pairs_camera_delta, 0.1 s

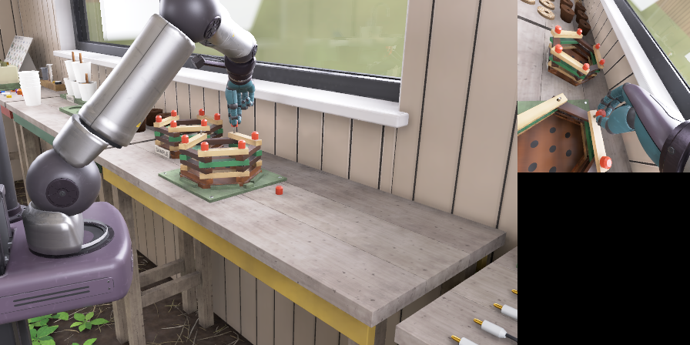R -66 -141 1302, -1 93 36, -6 -36 93, 9, tips 16 39 124, 23 64 125, 3 61 125, -10 40 66, -22 39 60. Base. Camera 422, -1 -95 -32

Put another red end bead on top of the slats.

position x=+0 y=+14 z=+5 rotation rx=-0.1 ry=+0.1 rz=-0.4 grip=-9 thumb thumb_x=+0 thumb_y=+13 thumb_z=-5 index index_x=-1 index_y=-7 index_z=-2 middle middle_x=+1 middle_y=-6 middle_z=-2 ring ring_x=+0 ring_y=+1 ring_z=+0 little little_x=+0 little_y=+0 little_z=+0 | base forward=+0 left=+0 turn_left=+0.0
